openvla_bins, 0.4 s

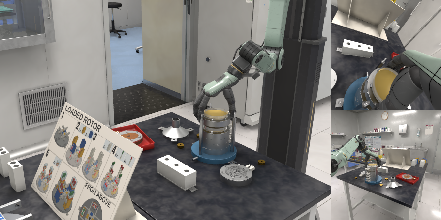R 186 25 1504, 0 95 32, -99 4 -11, 99, tips 19 -2 149, 28 115 150, 5 117 149, -16 110 145. Base. Camera 749, 0 -92 -38

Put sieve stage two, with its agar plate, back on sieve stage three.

128 133 129 131 129 126 187 128 128 128 128 128 128 128 128 128 128 128 128 128 128 128
